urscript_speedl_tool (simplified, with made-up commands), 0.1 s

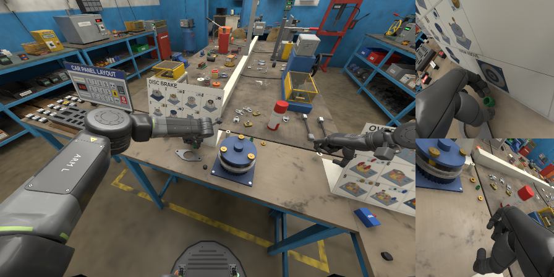R 448 428 321, 0 100 -1, -50 0 87, 26, tips 16 18 106, 16 75 108, 6 43 74, -10 40 66, -22 39 59. L -70 552 502, 0 100 0, 65 0 -76, 28, tips 15 -26 124, 23 -68 125, 6 -68 125, -10 -40 66, -22 -39 60. Base. Head 0 45. Camera 576, 0 71 70, 100 0 0

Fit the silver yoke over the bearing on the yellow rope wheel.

right: speedl(in_tool([0.000, 0.000, 0.000, 0.00, 0.00, 0.00]), a=5)
right: rq_move(185)
right: set_thumb([0.000, 0.000, 0.000])
right: set_index([0.000, 0.000, 0.000])
right: set_middle([0.000, 0.000, 0.000])
right: set_ring([0.000, 0.000, 0.000])
right: set_little([0.000, 0.000, 0.000])
left: speedl(in_tool([-0.004, -0.001, 0.010, 0.00, 0.00, 0.00]), a=5)
left: rq_move(202)
left: set_thumb([0.001, -0.024, 0.000])
left: set_index([0.000, 0.018, 0.000])
left: set_middle([0.000, 0.018, 0.000])
left: set_ring([0.000, 0.000, 0.000])
left: set_little([0.000, 0.000, 0.000])
set_base([0.000, 0.000, 0.00])
set_head([0.00, 0.00])
